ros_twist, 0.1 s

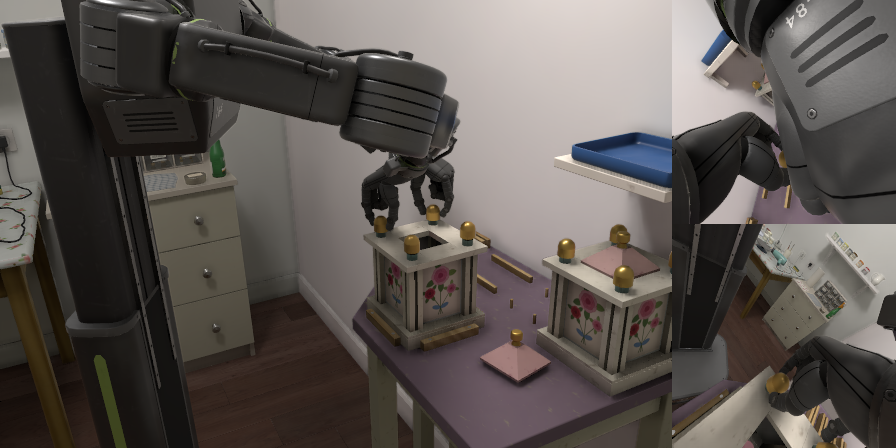R 348 54 178, 0 0 -100, -71 71 0, 13, tips 11 21 104, 13 58 105, 6 37 59, -8 34 53, -18 33 48. L 440 101 178, 0 0 -100, -91 42 0, 12, tips 13 -22 104, 12 -58 104, 5 -36 59, -8 -34 53, -18 -33 48. Base. Camera 352 -877 555, -8 92 -37, 100 6 -6

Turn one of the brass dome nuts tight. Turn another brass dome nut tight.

right_twist: {linear: {x: 0.000, y: 0.000, z: 0.000}, angular: {x: 0.00, y: 0.01, z: -0.04}}
right_gripper: {position: 0.013}
right_thumb: {thumb_x: 0.013, thumb_y: 0.015, thumb_z: -0.002}
right_index: {index_x: 0.000, index_y: -0.019, index_z: 0.000}
right_middle: {middle_x: -0.005, middle_y: 0.000, middle_z: 0.013}
right_ring: {ring_x: -0.005, ring_y: 0.000, ring_z: 0.013}
right_little: {little_x: 0.000, little_y: 0.000, little_z: 0.000}
left_twist: {linear: {x: 0.000, y: 0.000, z: 0.000}, angular: {x: 0.00, y: 0.00, z: 0.00}}
left_gripper: {position: 0.011}
left_thumb: {thumb_x: -0.003, thumb_y: 0.019, thumb_z: -0.003}
left_index: {index_x: 0.000, index_y: 0.000, index_z: 0.000}
left_middle: {middle_x: 0.000, middle_y: 0.000, middle_z: 0.014}
left_ring: {ring_x: 0.000, ring_y: 0.000, ring_z: 0.015}
left_little: {little_x: -0.001, little_y: 0.005, little_z: 0.010}
cmd_vel: {linear: {x: 0.000, y: 0.000}, angular: {z: 0.00}}
